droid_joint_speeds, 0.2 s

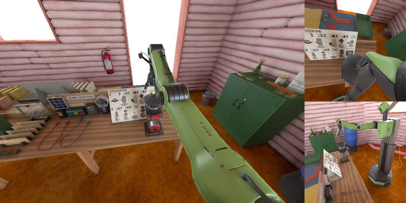R joints 89 4 29 -110 41, 690 -184 417, -31 42 -86, 65 -57 -51, 38, tips 15 -13 123, 20 42 63, 5 40 64, -12 103 122. Torso joints 721. Base. Head -18 36. Camera 134 -27 732, 77 -24 -59, -30 -95 0

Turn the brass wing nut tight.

[0.00, 0.00, -0.02, 0.06, -2.11, 0.60, 0.000, 0.000, 0.000, 0.000, 0.000, 0.000, 0.000, 0.000, 0.000, 0.000, 0.000, 0.000, 0.000, 0.000, 0.000, 0.00, 0.00, 0.00]
